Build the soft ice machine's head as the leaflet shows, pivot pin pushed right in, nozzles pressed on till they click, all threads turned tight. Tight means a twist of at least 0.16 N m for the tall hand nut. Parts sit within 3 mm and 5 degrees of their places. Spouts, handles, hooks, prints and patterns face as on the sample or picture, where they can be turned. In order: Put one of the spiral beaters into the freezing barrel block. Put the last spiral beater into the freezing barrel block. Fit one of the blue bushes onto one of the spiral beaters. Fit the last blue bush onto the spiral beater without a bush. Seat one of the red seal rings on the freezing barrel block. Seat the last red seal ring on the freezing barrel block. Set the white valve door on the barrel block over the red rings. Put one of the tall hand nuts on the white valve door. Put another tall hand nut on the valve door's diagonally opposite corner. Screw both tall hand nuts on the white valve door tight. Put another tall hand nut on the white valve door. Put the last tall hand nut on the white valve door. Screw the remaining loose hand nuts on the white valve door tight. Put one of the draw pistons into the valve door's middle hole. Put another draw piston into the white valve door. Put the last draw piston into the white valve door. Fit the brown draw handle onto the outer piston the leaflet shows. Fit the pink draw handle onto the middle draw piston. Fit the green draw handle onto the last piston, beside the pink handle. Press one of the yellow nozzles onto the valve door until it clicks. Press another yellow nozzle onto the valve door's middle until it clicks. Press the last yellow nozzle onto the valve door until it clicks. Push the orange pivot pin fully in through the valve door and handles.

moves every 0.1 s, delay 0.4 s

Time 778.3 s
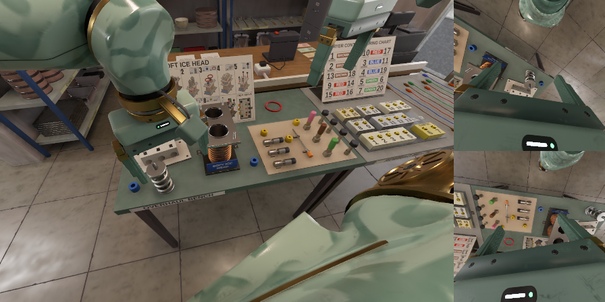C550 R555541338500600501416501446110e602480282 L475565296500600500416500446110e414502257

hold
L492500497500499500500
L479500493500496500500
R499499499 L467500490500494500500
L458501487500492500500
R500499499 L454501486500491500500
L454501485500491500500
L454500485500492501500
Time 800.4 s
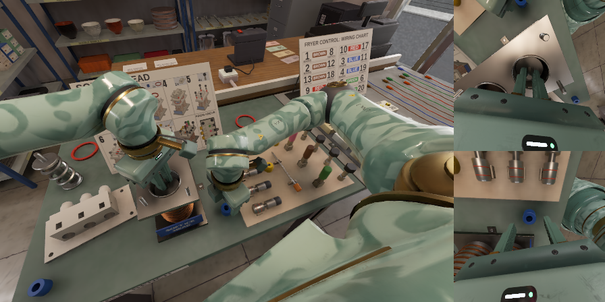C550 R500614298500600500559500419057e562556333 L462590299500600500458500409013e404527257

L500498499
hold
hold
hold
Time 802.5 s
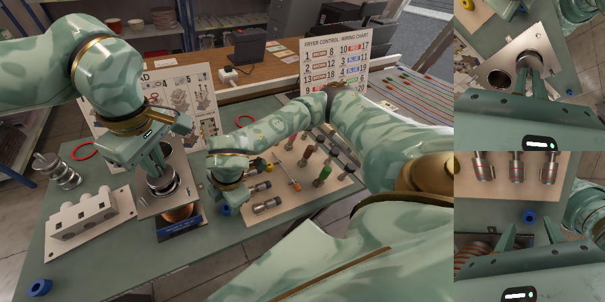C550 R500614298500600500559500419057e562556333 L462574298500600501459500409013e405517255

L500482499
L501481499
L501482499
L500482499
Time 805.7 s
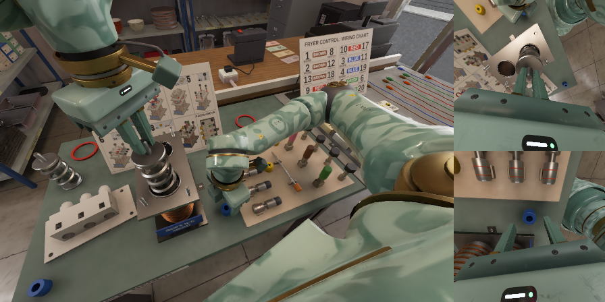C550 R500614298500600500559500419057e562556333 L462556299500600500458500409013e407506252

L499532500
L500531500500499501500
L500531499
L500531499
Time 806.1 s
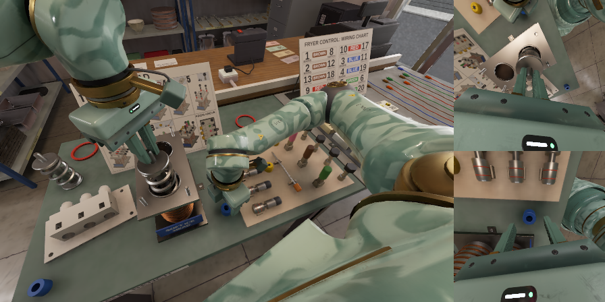C550 R500614298500600500559500419057e562556333 L462567299500600501458501409013e405512254

L500531499
L500524500
L500515500e500514502
L499506499e500508501
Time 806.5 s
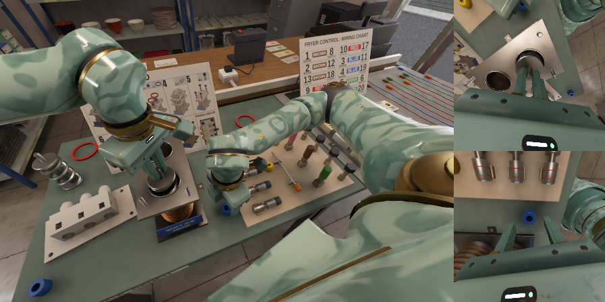C550 R500614298500600500559500419057e562556333 L462580299499600501459500409013e405519255

hold
L500498500
L500498500
hold
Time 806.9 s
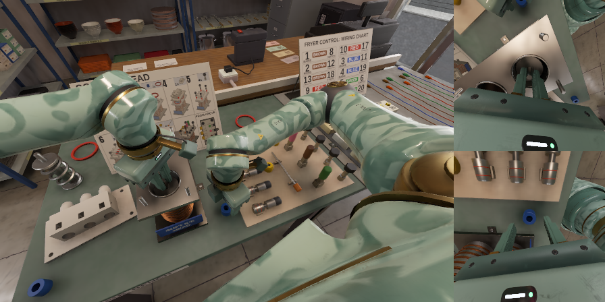C550 R500614298500600500559500419057e562556333 L462590299499600500459500409013e404526256

L500500500
L501501499
L501502499
L501503499
L500498499
hold
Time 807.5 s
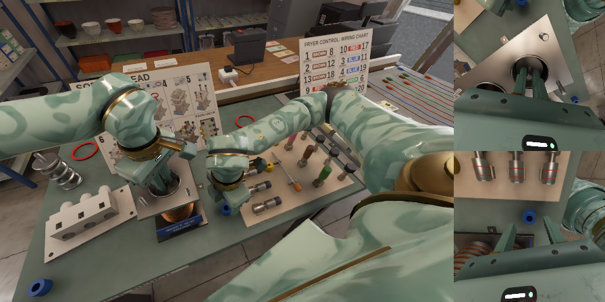C550 R500614298500600500559500419057e562556333 L462590299500600500459500409013e404527257

hold
hold
hold
hold
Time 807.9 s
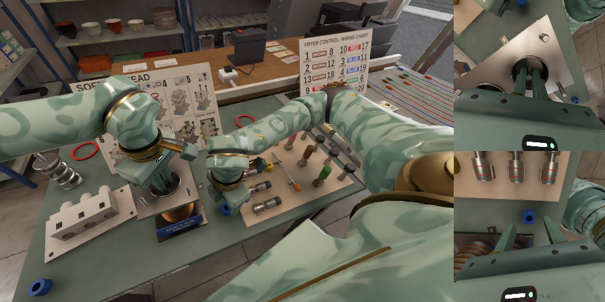C550 R500614298500600500559500419057e562556333 L462591299499600501459500409013e404527257

L501494500
L501489500
L501484499
L501482499
L500482499
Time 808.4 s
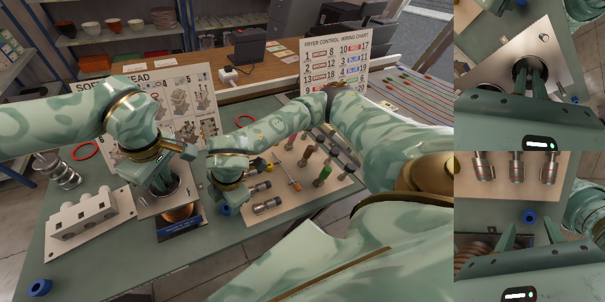C550 R500614298500600500559500419057e562556333 L462590299499600500459500409013e404527257

L500481499
L501481499
L501482499
L501482499
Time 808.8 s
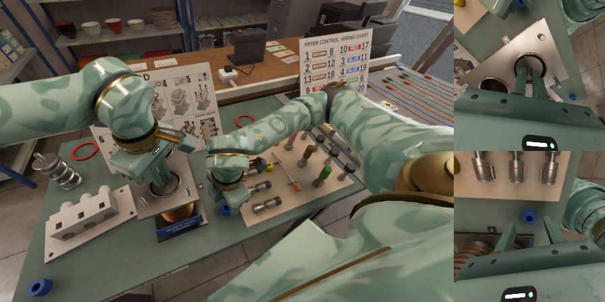C550 R500614298500600500559500419057e562556333 L462584299499600500459500409013e404524256

L500482500
L500482500
L501482499
L501481499
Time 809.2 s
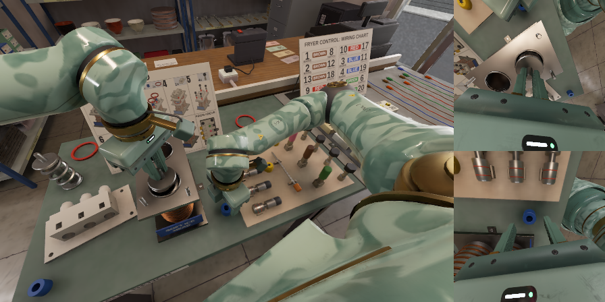C550 R500614298500600500559500419057e562556333 L463577298499600500459500409013e405519256

L501481499
L501482499
L500482499
L500482499
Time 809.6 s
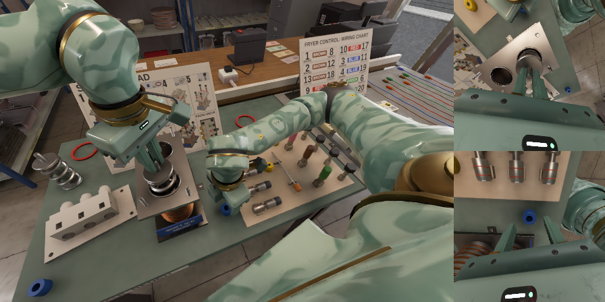C550 R500614298500600500559500419057e562556333 L463569299499600500459500409013e405514255

L501482500
L501481500
L501482499
L501482499
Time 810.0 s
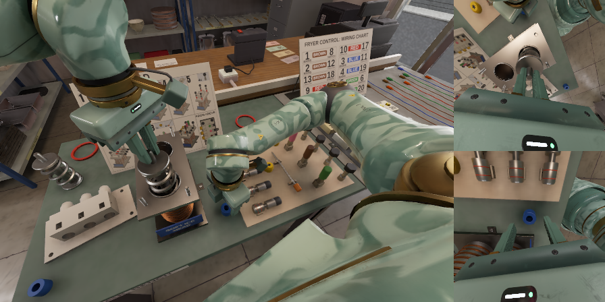C550 R500614298500600500559500419057e562556333 L463561298499600500459500409013e407508253

L501483499
L501485499
L500490499
L500494499
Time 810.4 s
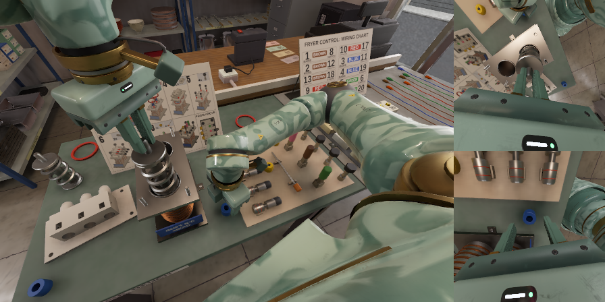C550 R500614298500600500559500419057e562556333 L463553299499600500459500409013e408503252

hold
hold
hold
hold
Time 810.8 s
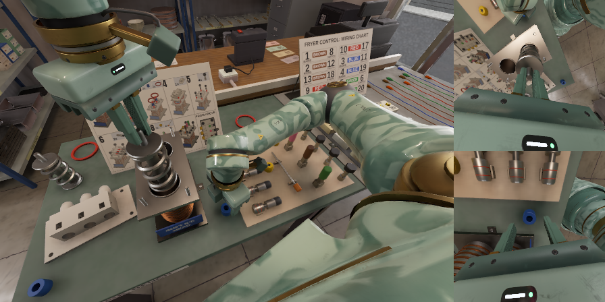C550 R500614298500600500559500419057e562556333 L463549299499600501459500409013e409501251

hold
L500499499
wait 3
L500500499
L500502500
L499503500
L499503500
L499503500
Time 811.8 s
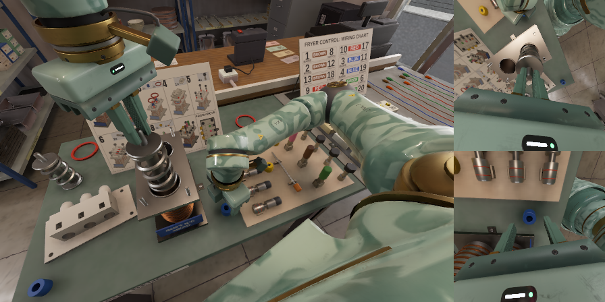C550 R500614298500600500559500419057e562556333 L463549298499600501459500409013e409501251

L499504499e497506501
L500504499
L500504500
L500503500
